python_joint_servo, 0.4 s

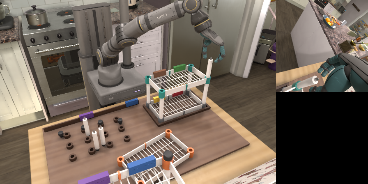R joints -1 47 80 42 -63 82 15, 539 278 264, -3 -4 -100, 87 50 -5, 34, tips 13 14 104, 18 61 105, 4 61 105. Torso joints 474. Base. Camera 1136 -307 663, -75 33 -57, 43 90 -3
arm.servo_j([-0.024, 0.825, 1.388, 0.724, -1.105, 1.435, 0.266])
arm.gripper.move(0.034)
arm.move_thumb(0.013, 0.014, 0.104)
arm.move_index(0.018, 0.061, 0.105)
arm.move_middle(0.004, 0.061, 0.105)
torso.move(0.474)
base.move(0.000, 0.000, 0.000)

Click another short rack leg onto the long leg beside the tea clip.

arm.servo_j([0.334, 0.753, 1.502, 0.909, -1.011, 1.411, 0.233])
arm.gripper.move(0.038)
arm.move_thumb(0.013, 0.013, 0.104)
arm.move_index(0.019, 0.064, 0.105)
arm.move_middle(0.005, 0.064, 0.105)
